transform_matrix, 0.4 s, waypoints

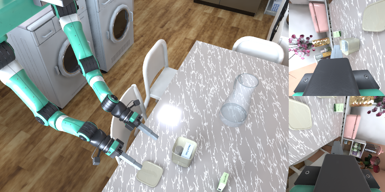R 610 -223 197, 90 1 -43, 43 -1 90, 0. L 612 -70 197, 90 -2 -43, -43 0 -90, 0. Base. Camera 826 -607 1115, -30 59 -75, 89 45 0
right matrix: -0.005 0.427 0.904 0.610 1.000 -0.008 0.009 -0.223 0.011 0.904 -0.427 0.197; gripper: 0.000
left matrix: -0.019 -0.427 0.904 0.612 -1.000 0.003 -0.020 -0.070 0.005 -0.904 -0.427 0.197; gripper: 0.000
base: 0.000 0.000 0.000

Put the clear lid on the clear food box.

right matrix: -0.005 0.428 0.904 0.610 1.000 -0.008 0.009 -0.223 0.011 0.904 -0.428 0.094
left matrix: -0.020 -0.426 0.904 0.612 -1.000 0.003 -0.020 -0.070 0.006 -0.905 -0.426 0.094
